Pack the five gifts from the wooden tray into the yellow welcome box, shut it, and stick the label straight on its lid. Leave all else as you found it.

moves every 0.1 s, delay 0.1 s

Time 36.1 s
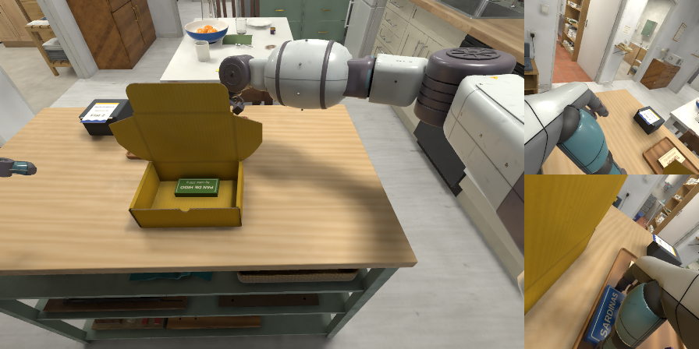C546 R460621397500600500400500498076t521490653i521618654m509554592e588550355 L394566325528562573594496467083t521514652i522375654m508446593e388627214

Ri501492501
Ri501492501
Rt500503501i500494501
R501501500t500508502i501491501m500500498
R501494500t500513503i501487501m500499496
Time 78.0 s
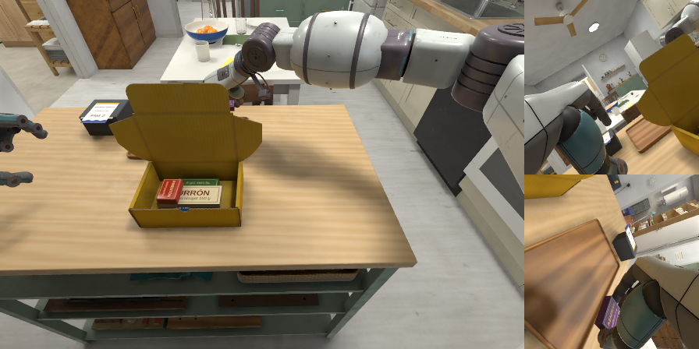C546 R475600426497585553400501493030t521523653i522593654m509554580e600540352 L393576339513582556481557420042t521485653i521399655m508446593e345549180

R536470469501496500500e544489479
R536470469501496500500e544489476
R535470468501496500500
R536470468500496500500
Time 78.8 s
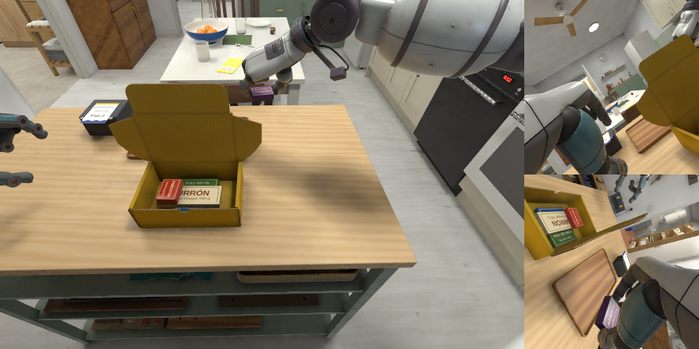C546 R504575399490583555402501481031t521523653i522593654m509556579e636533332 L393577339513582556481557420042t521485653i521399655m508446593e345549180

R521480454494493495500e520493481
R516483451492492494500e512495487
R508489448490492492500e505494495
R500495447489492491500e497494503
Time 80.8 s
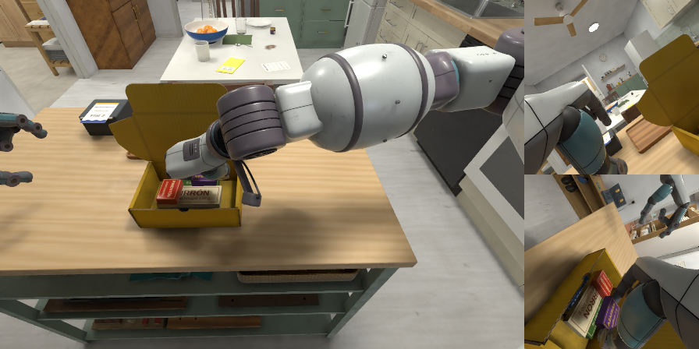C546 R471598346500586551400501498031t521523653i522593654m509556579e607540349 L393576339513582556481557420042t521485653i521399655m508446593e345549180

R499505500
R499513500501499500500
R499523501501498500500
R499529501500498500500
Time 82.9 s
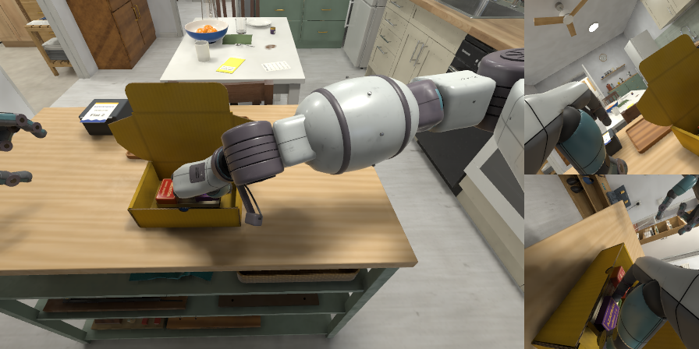C546 R470612346499586552400501495038t521519653i522597654m509556579e607548349 L394576339513582556481557420042t521485653i521399655m508446593e345549180

Rm500500507
R500498500m500500507
R500489500i500501501m500500507
R500477498m500499506
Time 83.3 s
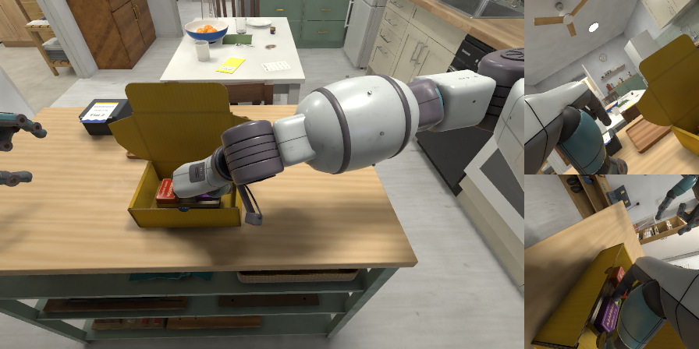C546 R470611346499586552400501495040t521517653i522598654m509556585e607548349 L394576339513582556481557420042t521485653i521399655m508446593e345549180

R500464493m500499506e500478502
R501457488
R500464488
R500478491m500500501
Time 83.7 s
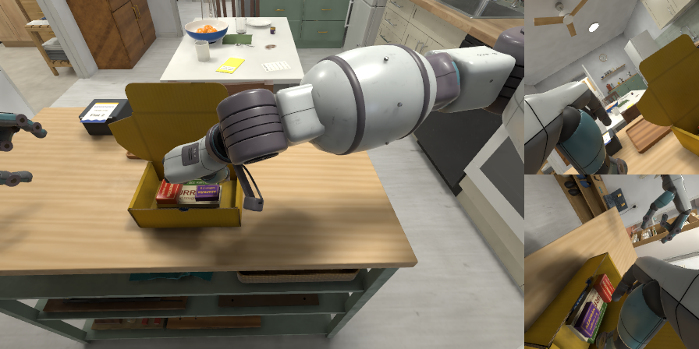C546 R471596343498586552400501495040t521517653i521599655m509554592e607540349 L393576339513582556481557420042t521485653i521399655m508446593e345549180

R500490496
hold
hold
hold
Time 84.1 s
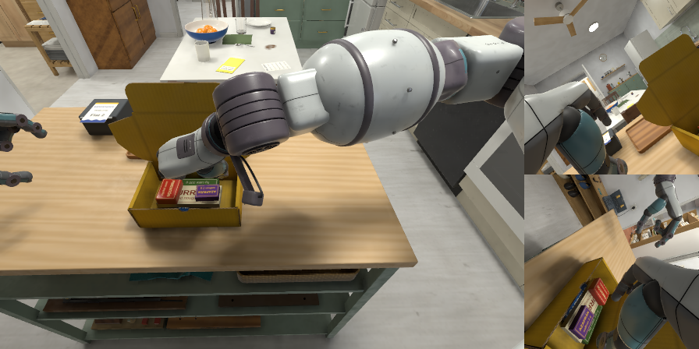C546 R471592341499586552400501495040t521517653i521599655m509554593e607537349 L393576339513582556481557420042t521485653i521399655m508446593e345549180

hold
B499502499
B497506497
B495510494
R499500498 B493514491
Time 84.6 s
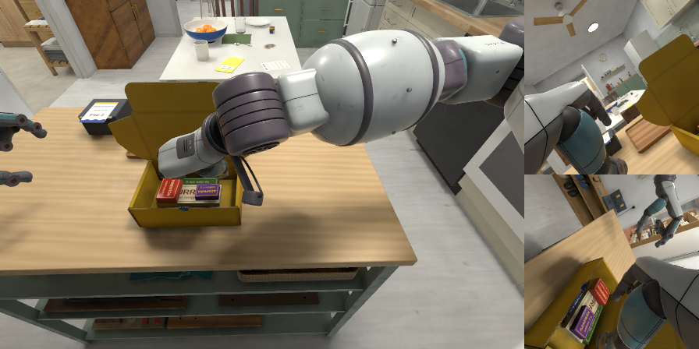C546 R470592341499586551400501495040t521517653i521599655m509554593e606537350 L393576339513582556481557420042t521485653i521399655m508446593e345549180

B492517488
B490521486
B488525484
B486528483
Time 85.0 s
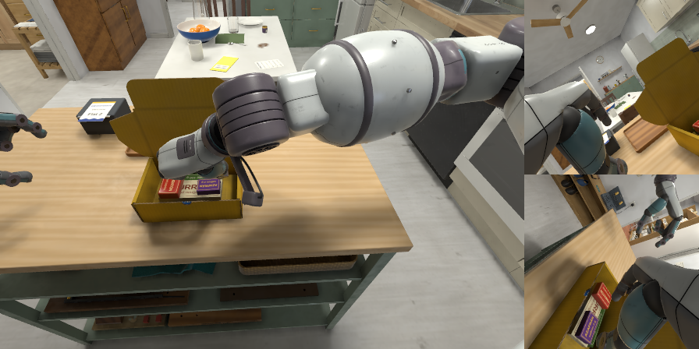C546 R471593341499586551400501495040t521517653i521599655m509554593e606537351 L393576339513582556481557420042t521485653i521399655m508446593e346549180

B485530481
B484533479
B483536477
B483537476
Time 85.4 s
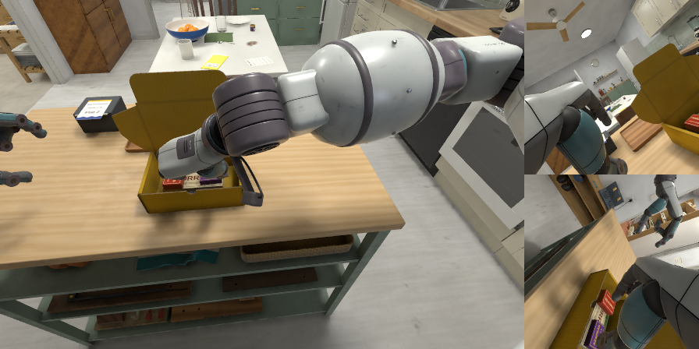C546 R471593341499586552400501495040t521517653i521599655m509554593e606537352 L393576339513582556481557420042t521485653i521399655m508446593e346549180

B482538476
B481539475
B481540474
B481541474
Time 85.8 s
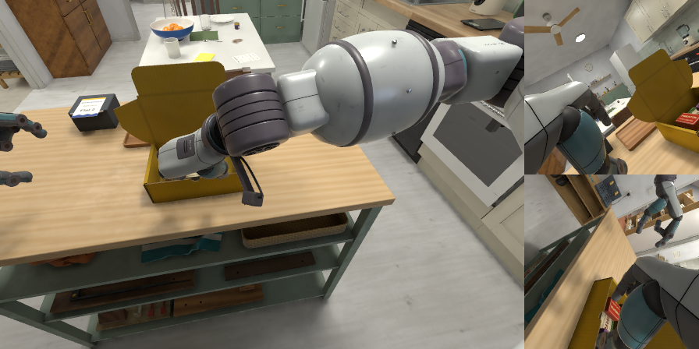C546 R471593341499586552400501495040t521517653i521599655m509554593e607537352 L394576339513582556481557420042t521485653i521399655m508446593e347549180

B481540475
B481539475
B482538476
B483537476
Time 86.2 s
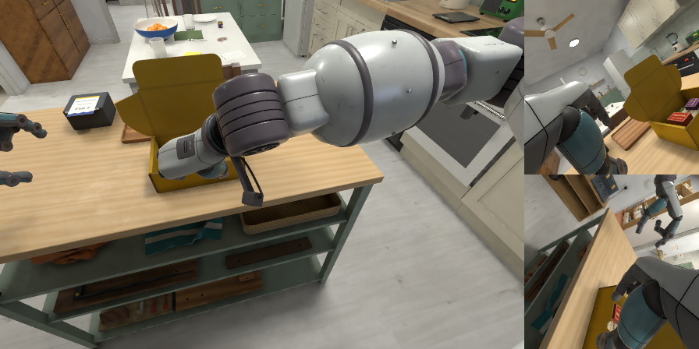C546 R471593341499586552400501495040t521517653i521599655m509554593e607537352 L394576339513582556481557420042t521485653i521399655m508446593e347549180

B484535478
B484533479
B485530481
B487527483
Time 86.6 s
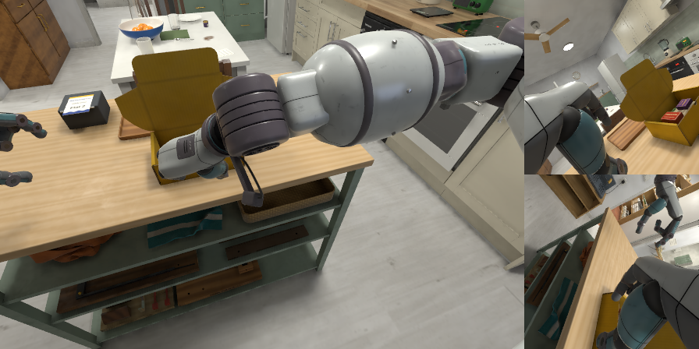C546 R471593341499586552400501495040t521517653i521599655m509554593e607537352 L394576339513582556481557420042t521485653i521399655m508446593e347549180

B489523485
B490520487
B492517489
B494513492
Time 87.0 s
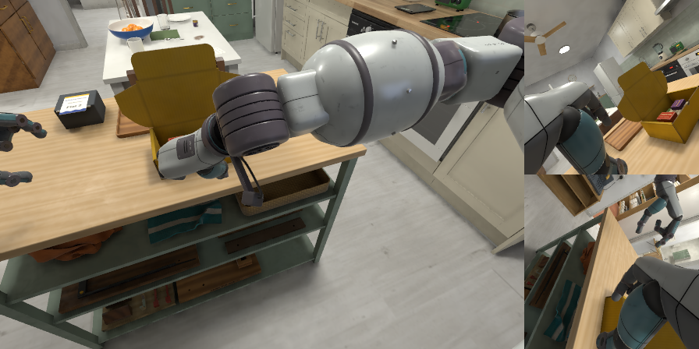C546 R471593341499586552400501495040t521517653i521599655m509554593e607537351 L394576339513582556481557420042t521485653i521399655m508446593e346549180

B496509495
B498504497
hold
hold
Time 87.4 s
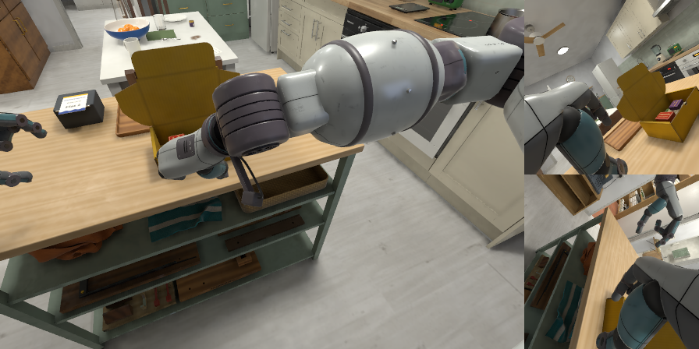C546 R471592341499586552400501495040t521517653i521599655m509554593e607537350 L394576339513582556481557420042t521485653i521399655m508446593e346549180

hold
hold
hold
hold
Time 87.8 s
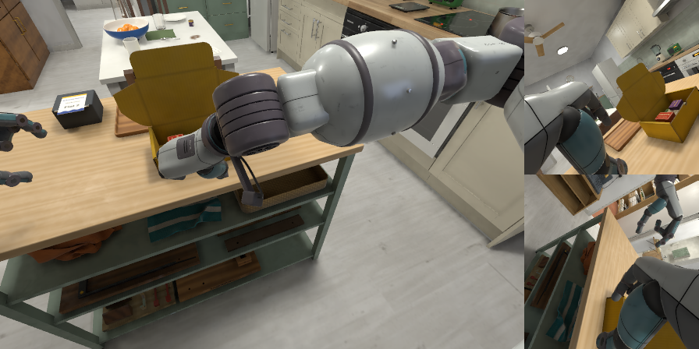C546 R471593341499586552400501495040t521517653i521599655m509554593e607537350 L394576339513582556481557420042t521485653i521399655m508446593e345549180

hold
hold
hold
Le501508500
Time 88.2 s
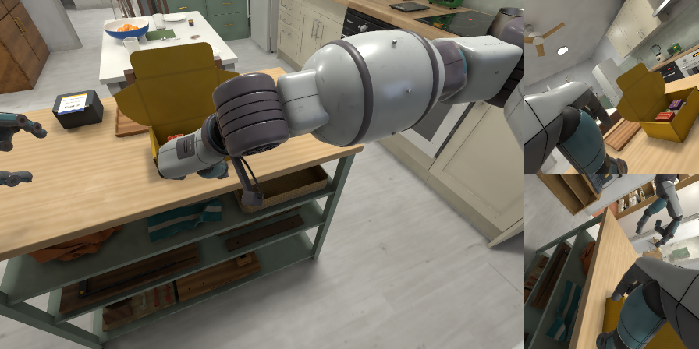C546 R471593341499586552400501495040t521517653i521599655m509554593e607537349 L393576339513582556481557420042t521485653i521399655m508446593e345549180

Le502514500
Le502516500
Le502515500
Le503517501
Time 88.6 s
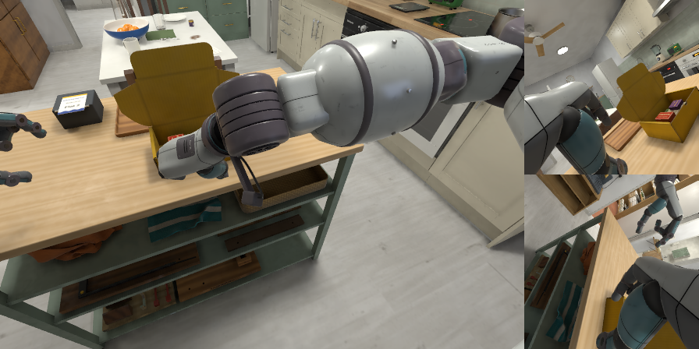C546 R471592341499586552400501495040t521517653i521599655m509554593e607537350 L393576339513582556481557420042t521485653i521399655m508446593e346553180

Le503517501
Le504519502
Le504520502
Le505520502
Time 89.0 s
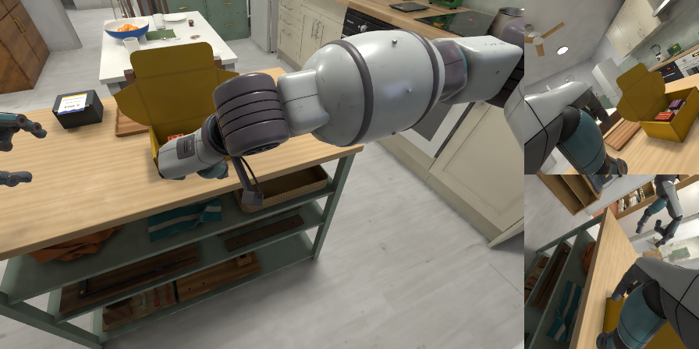C546 R471592341499586552400501495040t521517653i521599655m509554593e607537350 L393576339513582556481557420042t521485653i521399655m508446593e347561180

Le505520502
L501499501e506523504
Le507526505
Le508527505
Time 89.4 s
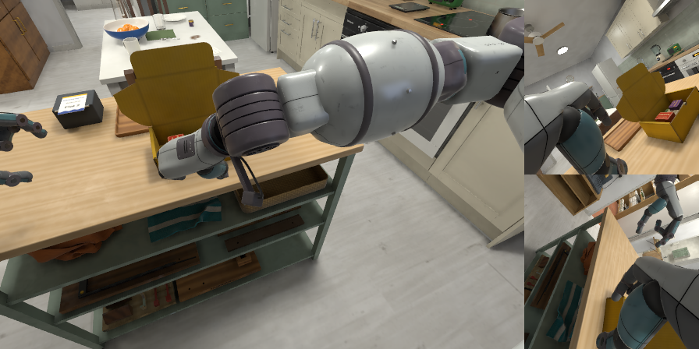C546 R471593341499586552400501495040t521517653i521599655m509554593e607537350 L393576339513582556481557420042t521485653i521399655m508446593e349569181

Le509528505
Le511530507
Le513531508
Le514531509
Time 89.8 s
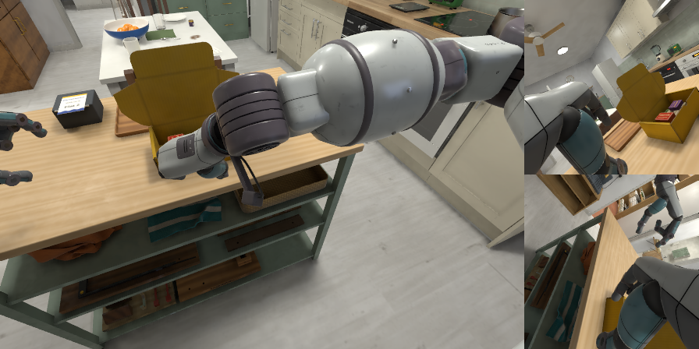C546 R471592341499586552400501495040t521517653i521599655m509554593e607537350 L394576339513582556481557420042t521485653i521399655m508446593e353581184

Le510523507
hold
hold
hold
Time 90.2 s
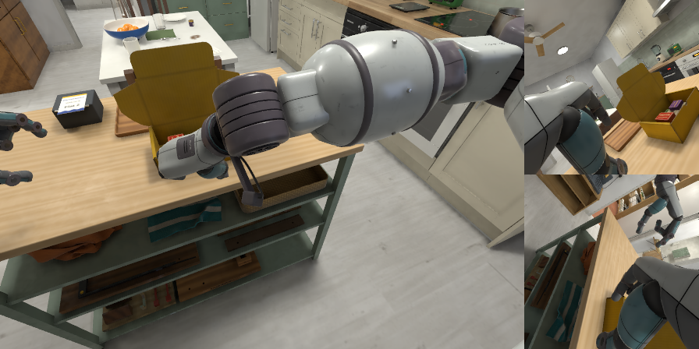C546 R471592341499586552400501495040t521517653i521599655m509554593e607537349 L394576339513582556481557420042t521485653i521399655m508446593e357590186

R499497504500502502500t500504500i500496500 L500500503t500496500i500503500
R498493510499504504500t500507500i500493500 L501500507500499500500t500493500i500507500
R497487520498507507500t500510500i500490500 L502501515499498500500t500490500i501510500
R495483528497510509500t500510500i500494500 L503500522499497500500t500499500i500502500
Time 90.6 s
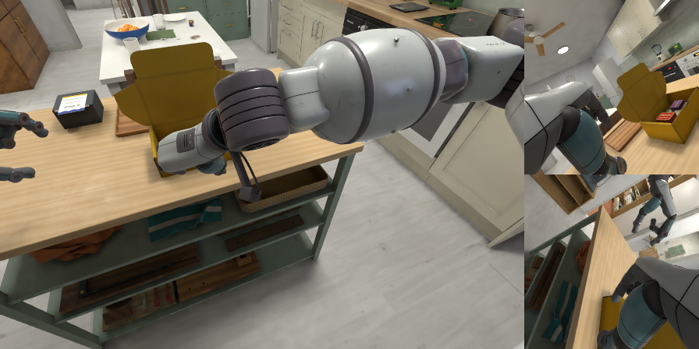C546 R470591343498586551400498498035t521520653i521596655m509554593e607538349 L394576341513582556482557420038t521482653i521402655m508446593e357591188

R494479533496513512500t500503500i501494500 L503500529498495501500t500495499i500505499m500500499
R494478535496514513500t500502500e506500497 L503501534498494501500t500500501i500503500m500499500
R494477535497514513500t500499500 L504500537498494500500t500497500i500504500
R493476535497513513500t501505499i501494499m500500498 L504500537498494500500t500501500i500500501m500500501
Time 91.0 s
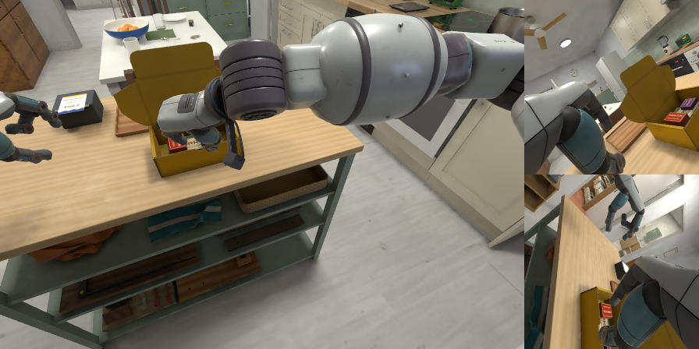C546 R467581358492588547404482519023t521527653i522587655m509554593e610538348 L395576354509584554487555417029t521477653i522409655m509446592e360595202

R493477535497513513500t500502500i500499500m500500501 L504500537498494501500t501494499i501505499m500500499
R493476535497514513500t500502500i500497500m499500500 L504500537498494501500t500499500i500501500m500500501
R493477534497514513500i500502500m500500501e496502502 L504500537499494501500i500503499m500500501
R493477534497513513500i500502500e495501502 L503500537499494501500t500496500i500505500m500500499
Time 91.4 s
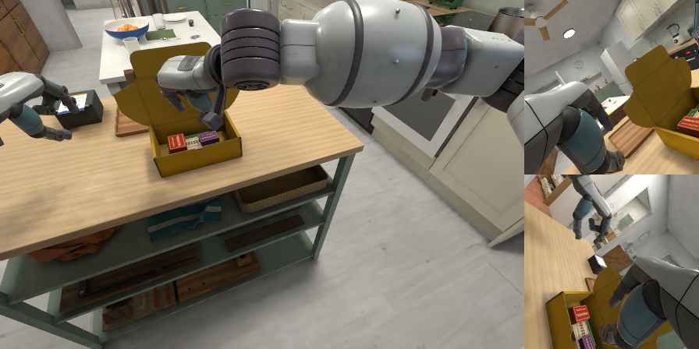C546 R463571372485589544414466539020t521530653i523584655m508554593e610540348 L396576369505586551494552414025t522474653i522411655m509446593e365599221

R494477535497513513500e492503503 L503500537498494501500t500499500i500499500m499500500
R494478535497514513500i499501500e490505504 L504500538498494500500m499500500
R494478535497514513500e490505504 L504501538498494500500m500500501
R493476534497514513500e487503505 L503499537499494501500
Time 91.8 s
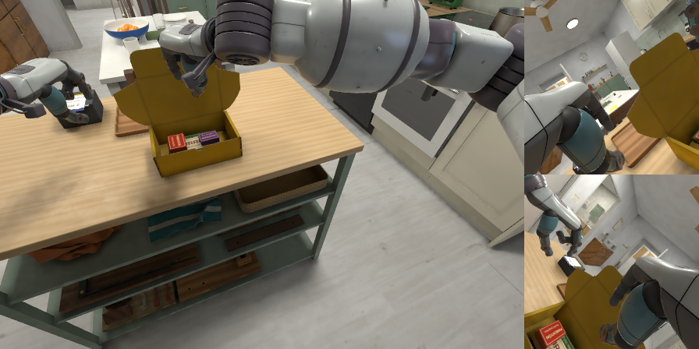C546 R460562387478588542431455557020t521530653i523586655m509554593e607541349 L397577385501587549501549413024t522473653i522411655m508446593e371599238

R493477533497514512500e486504506 L503501536499494501500
R493478533497514512500e483504507 L504501536498494501500
R493478533498513512500e484503506 L503500532499495501500
R495481531498512511500e485503505 L502501526499495500500
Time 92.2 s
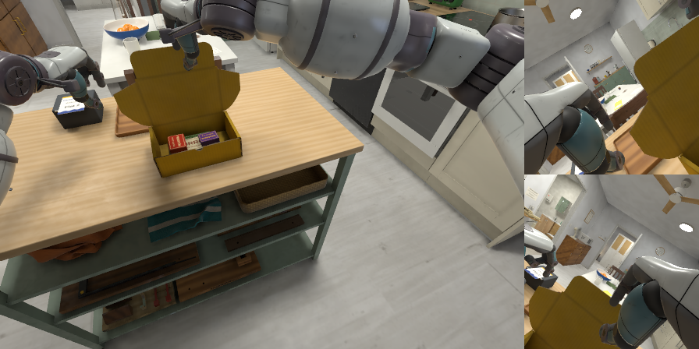C546 R457552401471586542453448572020t521530653i522586655m509554593e601541352 L398577400496589546508546412025t522473653i522410655m508446593e378596253

R496485522499509509500e487502504 L501500517
R497491513499506505500 L501500510500498501500
R498495505500503502500
R499497501501501501500
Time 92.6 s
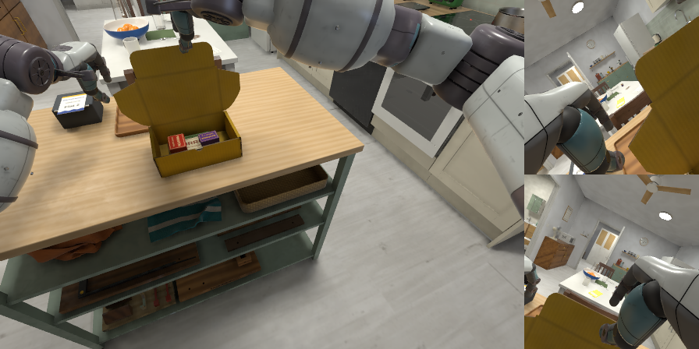C546 R455547410467584543467447578020t521530653i522586655m509554593e595542353 L399578406494589545511545411025t522473653i522410655m508446593e383595260

hold
L500500500
hold
hold
L500500499
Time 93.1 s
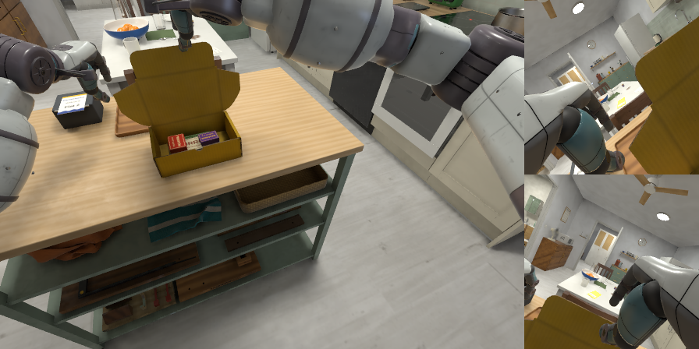C546 R455547410466583544468446577020t521530653i522586655m509554593e595543354 L399577407494589545511545412025t522473653i522410655m508446593e383595261

L500499499
hold
hold
hold
R499503502
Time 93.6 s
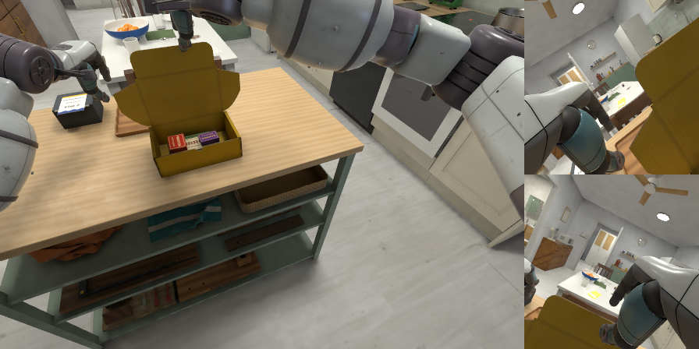C546 R455547410466583544468446577020t521530653i522586655m509554593e595543354 L399577407494589545511545412025t522473653i522410655m508446593e383595261

R497507504
R495513506
R493517509
R493519510
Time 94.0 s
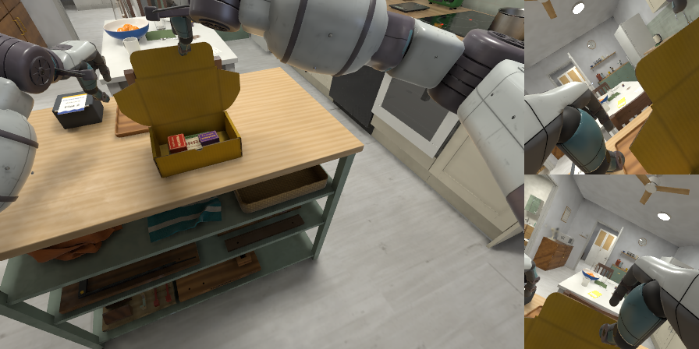C546 R453550412466583544468446577020t521530653i522586655m509554593e594544354 L399577407494589545511545412025t522473653i522410655m508446593e383595261

R493519509
R494514507e495503501
R496510505e496500501
Re499501500
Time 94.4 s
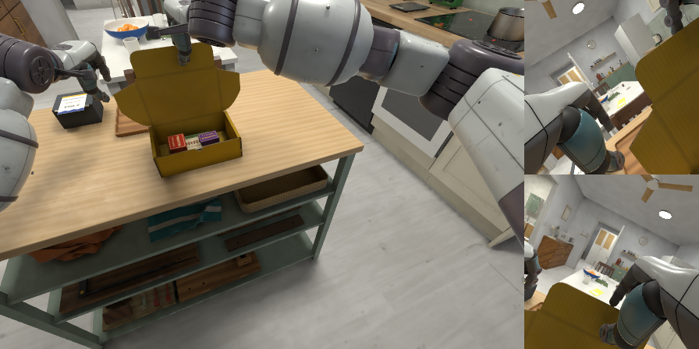C546 R451557415467583544468446578020t521530653i522586655m509554593e591548354 L399577407494589545511545412025t522473653i522410655m508446593e383595261

hold
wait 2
Rt500501500i500498500
Rt500505500i501495500
hold
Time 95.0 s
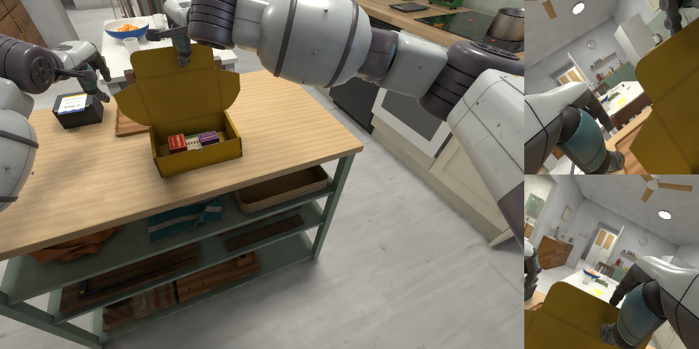C546 R450558416466583544468446577019t522530653i522585655m509554593e591548354 L399577407494589545511545412025t522473653i522410655m508446593e383595261

Rt500504500i501495500
Rt500503500i500496500
Rt500503500i500496500
Rt500503500i500495500
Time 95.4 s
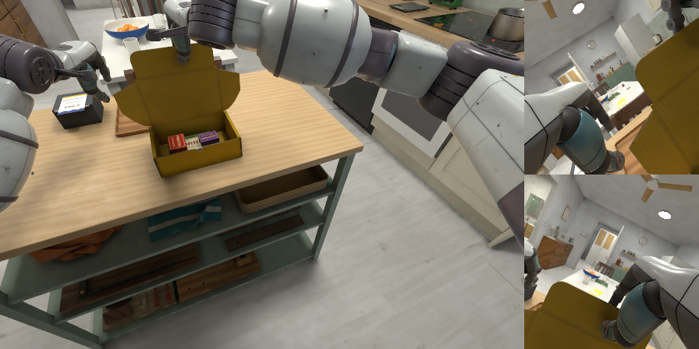C546 R450558416466583544468446577011t522536653i523579655m509554593e591548354 L399577407494589545511545412025t522473653i522410655m508446593e383595261

Rt500504500i501495500
Rt500504500i501495500
Rt500504500i501495500
Rt499504500i500495500
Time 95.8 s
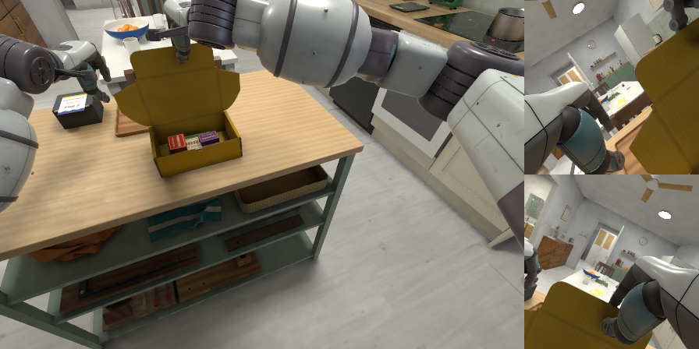C546 R450558416466583544468446577004t522540653i524573655m509554593e591548354 L399577407494589545511545412025t522473653i522410655m508446593e383595261

Rt499504500i500495500
Rt500504500i501495500
Rt500504500i501495500
Rt501506499i501493498
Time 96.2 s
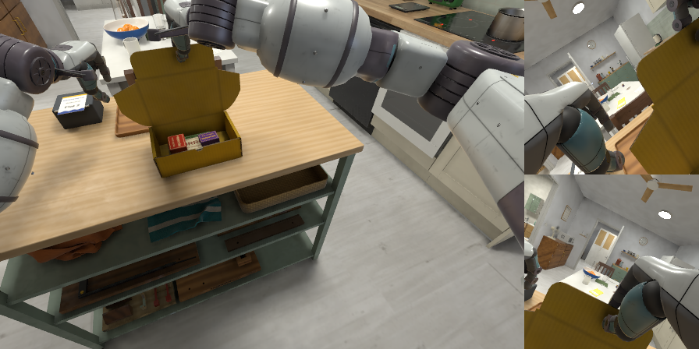C546 R450558416466583544468446577000t521544653i525569656m509554593e591548354 L399577407494589545511545412025t522473653i522410655m508446593e383595261

Rt502519493i503480491m500500497
Rt504531486i506469484m500499496
Rt504535484i506470484
Ri506470484m500500496
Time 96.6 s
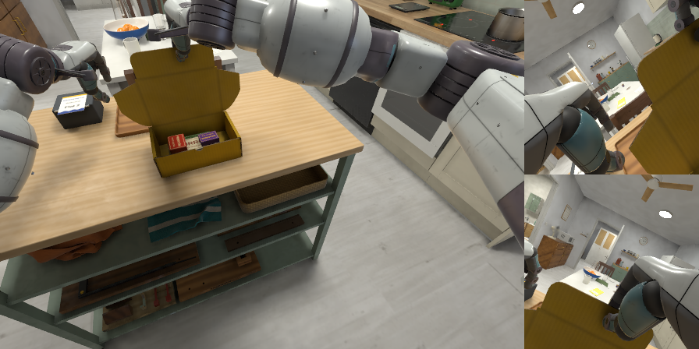C546 R450558415467583544468446578000t522546653i525564654m509554590e591548354 L399577407494589545511545412025t522473653i522410655m508446593e383595261

Rm500500496
Rm500500496
Rm500500496
hold
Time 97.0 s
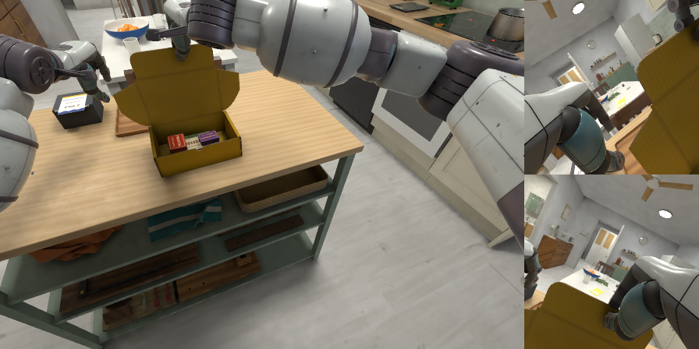C546 R450558416467583544468446578000t522547652i525564654m509554585e591548354 L399577407494589545511545412025t522473653i522410655m508446593e383595261

Rt504533485m500500496
hold
Rm500501497
R500498500
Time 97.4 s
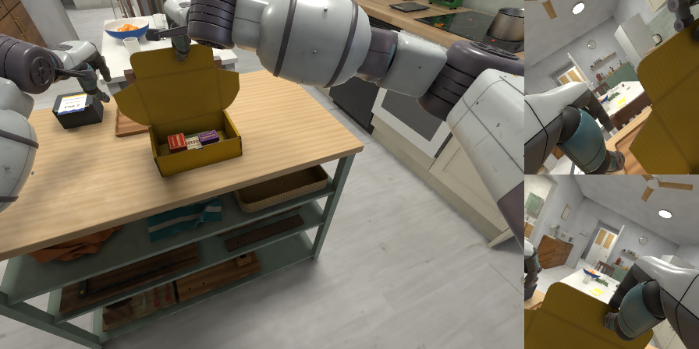C546 R450558416467583544468446578000t522547652i525564654m509554581e591548354 L399577407494589545511545412025t522473653i522410655m508446593e383595261

hold
hold
hold
R503500494503500501500
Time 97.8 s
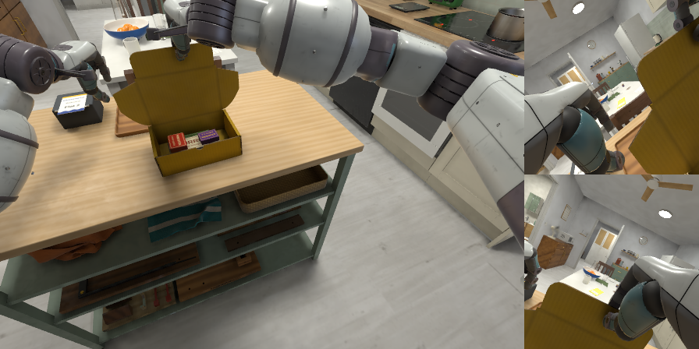C546 R450558416467583544468446578000t522547652i525564654m509555579e591548354 L399577407494589545511545412025t522473653i522410655m508446593e383595261

R505501488506500502500
R507504483511500504500
R508506481515500506500
R509510479518500507500e519528489
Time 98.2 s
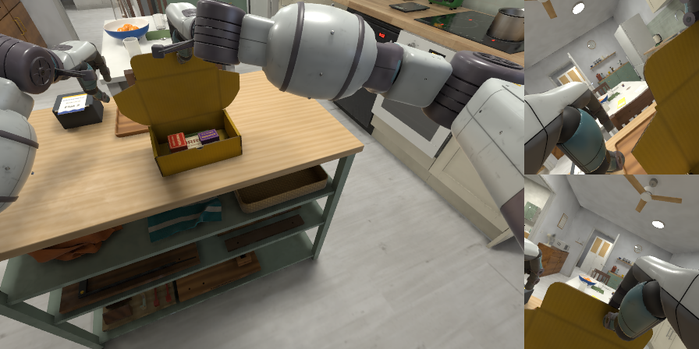C546 R452559411463577553471437572000t522547652i525564654m509555579e594551353 L399577407494589545511545412025t522473653i522410655m508446593e383595261

R508512480519499508500e517529488
R506515483519499508500e513530488
R505518486518500507500
R503522490518500507500
